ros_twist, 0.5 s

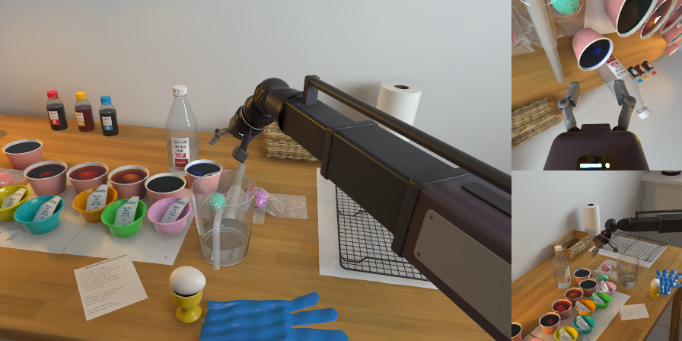R 750 492 139, 32 56 -76, -26 83 50, 50. Camera -33 337 520, 87 9 -49, 13 -99 5

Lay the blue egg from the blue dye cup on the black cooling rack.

twist: {linear: {x: 0.026, y: 0.054, z: -0.062}, angular: {x: -0.56, y: 0.27, z: 0.11}}
gripper: {position: 0.050}
